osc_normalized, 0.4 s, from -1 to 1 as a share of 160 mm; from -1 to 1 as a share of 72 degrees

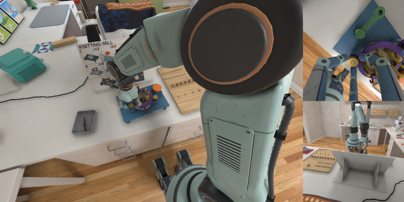R 390 196 121, -1 1 -100, 32 -95 -1, 32, tips 0 -24 146, 21 12 146, -21 12 146. Camera 50 189 642, 53 -16 -83, -30 -96 0

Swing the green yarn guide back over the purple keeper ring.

[0.026, 0.018, 0.217, 0.000, 0.001, 0.069, 0.53, 0.000, 0.000, 0.000, 0.000, 0.000, 0.000, -0.008, -0.001, 0.000]
